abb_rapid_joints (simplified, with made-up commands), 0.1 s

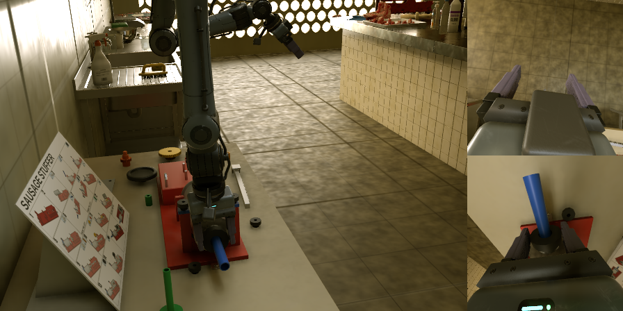R joints -31 75 -58 87 3 -3 -9, 21 -520 75, 7 11 -99, -100 -1 -7, 61. L joints -15 7 0 125 -2 -70 2, 467 274 347, 64 6 -77, -3 -99 -10, 94. Torso joints 725. Base. Camera -102 -1440 643, 17 91 -37, 98 -20 -4
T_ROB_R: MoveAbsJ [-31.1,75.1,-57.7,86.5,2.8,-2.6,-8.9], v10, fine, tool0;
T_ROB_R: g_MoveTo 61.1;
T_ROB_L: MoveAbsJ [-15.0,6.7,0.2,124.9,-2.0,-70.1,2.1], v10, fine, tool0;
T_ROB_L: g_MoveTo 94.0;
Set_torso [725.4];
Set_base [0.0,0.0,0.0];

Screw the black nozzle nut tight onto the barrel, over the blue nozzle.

T_ROB_R: MoveAbsJ [-17.4,73.7,-59.4,84.2,-25.1,-5.1,-3.9], v600, fine, tool0;
T_ROB_R: g_MoveTo 45.0;
T_ROB_L: MoveAbsJ [-15.1,6.3,0.6,124.9,-2.4,-70.0,2.1], v20, fine, tool0;
Set_base [-0.1,0.1,0.0];
